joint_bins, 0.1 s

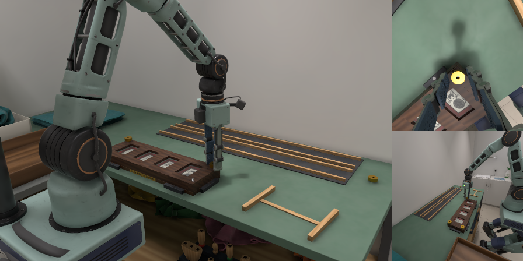R joints -2 18 -9 117 4 45 18, 444 -44 61, 0 0 -100, -46 -89 0, 38. Torso joints 258. Base. Camera -336 -601 512, 73 58 -35, 61 -79 -3

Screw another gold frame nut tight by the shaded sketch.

134 127 135 129 125 127 92 70 128 128 128 128
